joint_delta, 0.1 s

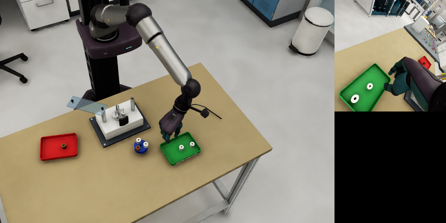R joints -14 58 1 55 -39 67 102, 723 62 91, 4 5 -100, 34 -94 -3, 14, tips 15 26 124, 15 67 125, 6 43 74, -10 40 66, -22 39 60. Torso joints 672. Base. Camera 1347 -325 1255, -52 29 -80, 43 90 5

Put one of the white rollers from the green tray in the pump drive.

R475556506417506527487501t500500500i500500500m500500499r500500500l500500500 B500500500
